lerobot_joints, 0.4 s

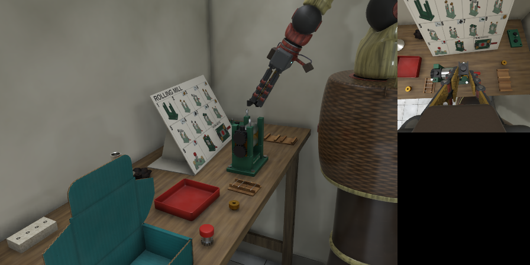R joints -30 -48 81 116 -71 14 95, 374 124 235, 49 1 -87, 3 -100 0, 27. Torso joints 383. Camera -4 1128 490, 50 -80 -33, -85 -52 -5
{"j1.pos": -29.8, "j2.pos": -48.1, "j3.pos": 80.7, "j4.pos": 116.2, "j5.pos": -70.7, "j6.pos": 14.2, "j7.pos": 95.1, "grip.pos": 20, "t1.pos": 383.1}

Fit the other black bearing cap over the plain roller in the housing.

{"j1.pos": -29.7, "j2.pos": -50.3, "j3.pos": 84.6, "j4.pos": 114.7, "j5.pos": -72.0, "j6.pos": 13.9, "j7.pos": 96.2, "grip.pos": 10, "t1.pos": 383.2}
